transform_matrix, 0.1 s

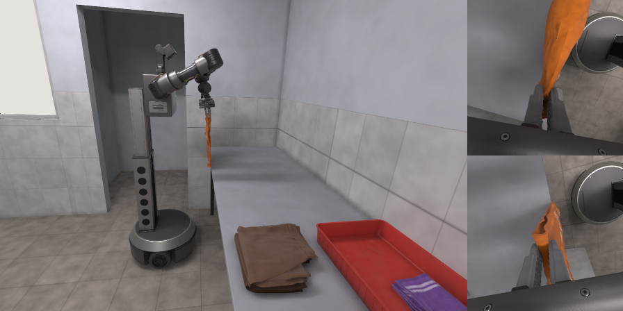R 384 -106 404, 14 0 -99, -99 0 -14, 12. L 385 90 405, 14 0 -99, -99 0 -14, 7. Base. Camera 310 -1749 638, 16 94 -30, 99 -15 4
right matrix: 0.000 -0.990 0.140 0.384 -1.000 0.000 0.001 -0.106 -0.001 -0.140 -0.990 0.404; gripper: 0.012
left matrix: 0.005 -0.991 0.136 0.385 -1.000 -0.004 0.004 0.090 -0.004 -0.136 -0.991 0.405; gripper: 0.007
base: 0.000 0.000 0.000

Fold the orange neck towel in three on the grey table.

right matrix: 0.000 -0.990 0.139 0.384 -1.000 0.000 0.001 -0.107 -0.001 -0.139 -0.990 0.404; gripper: 0.007
left matrix: 0.004 -0.991 0.135 0.385 -1.000 -0.004 0.005 0.090 -0.004 -0.135 -0.991 0.405; gripper: 0.005
